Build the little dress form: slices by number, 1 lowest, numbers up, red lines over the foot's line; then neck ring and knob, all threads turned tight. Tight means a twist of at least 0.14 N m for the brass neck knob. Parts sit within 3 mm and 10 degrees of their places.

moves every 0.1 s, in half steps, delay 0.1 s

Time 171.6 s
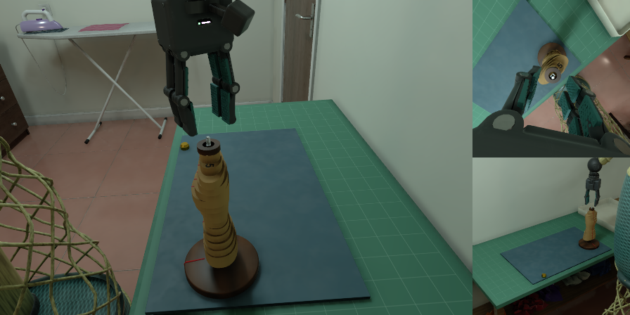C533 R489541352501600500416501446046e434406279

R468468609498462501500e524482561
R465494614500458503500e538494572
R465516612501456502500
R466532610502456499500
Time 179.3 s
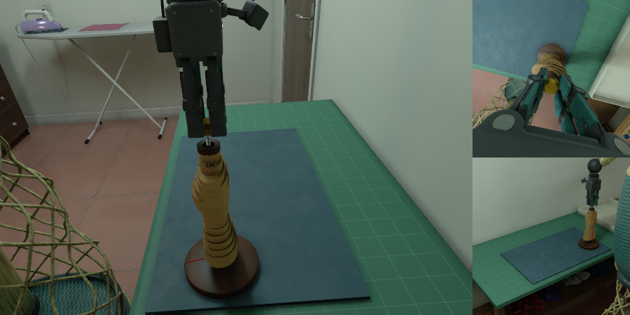C533 R490547350500600500504500400023e436418269

hold
R500500500
hold
hold
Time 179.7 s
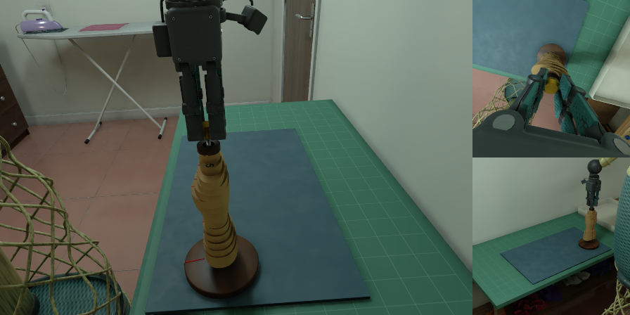C533 R490547350500600500504500400023e436419269

hold
R500504503
R500508503
R501508502
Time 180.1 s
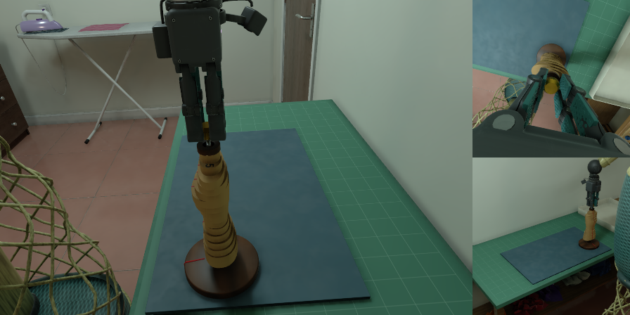C533 R490548350500600500504500400023e437419269

R500504500
hold
hold
R498500501
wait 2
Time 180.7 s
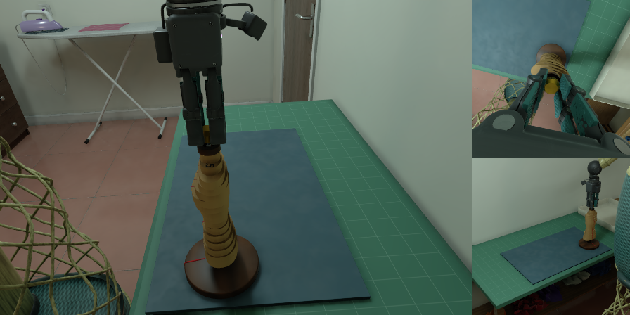C533 R490549350500600500504500400023e437419270

R500500500500506500490
R498502501500530500500
R500504503500554500500
R501502502500564500500
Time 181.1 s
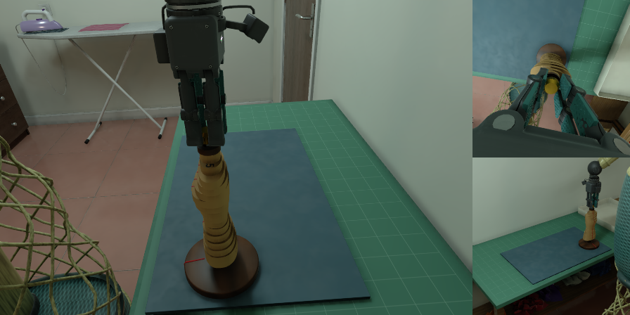C533 R490549350500600500488500401023e437419270

R501504502500568500500
R500504503500568500500
R501502502500568500500
R501504502500568500500
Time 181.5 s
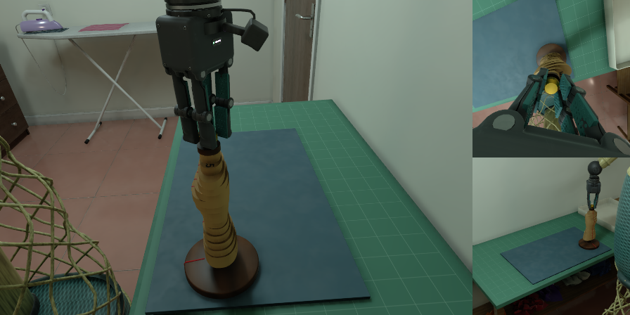C533 R490549350500600500441500419023e438415274

R500504503497568500500
R500504503497568500500
R501504502500566500500
R501504502500566500500
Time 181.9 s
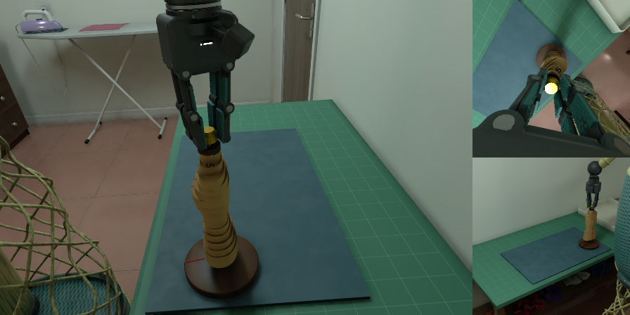C533 R490549350500600500409500459023e438410279

R500504503500568500500
R500502503500568500500
R500504503498568501500
R500504503498568501500
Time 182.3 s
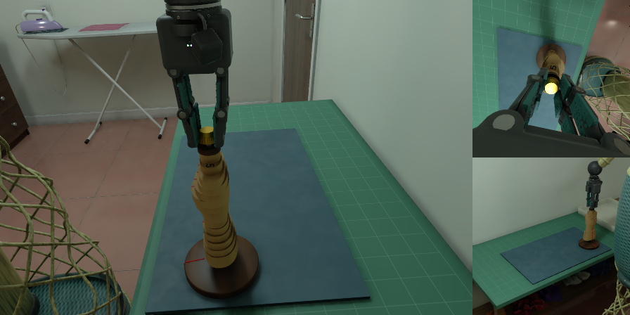C533 R490549350500600500401500510023e438405285

R500504503500568500500
R500504503500568500500
R500502503500568500500
R500504503500568500500
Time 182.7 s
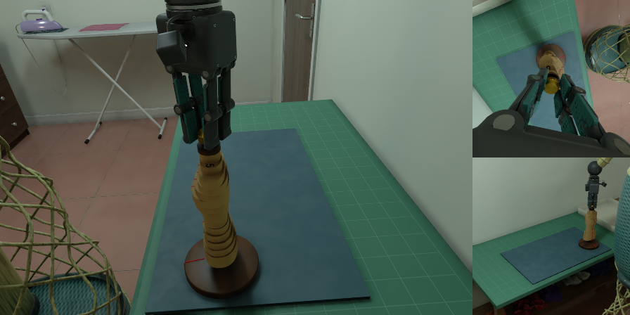C533 R490549350500600500419500558023e438400292

R500504503498568501500
R500504503498568501500
R500504503499568498500
R500504503499566498500
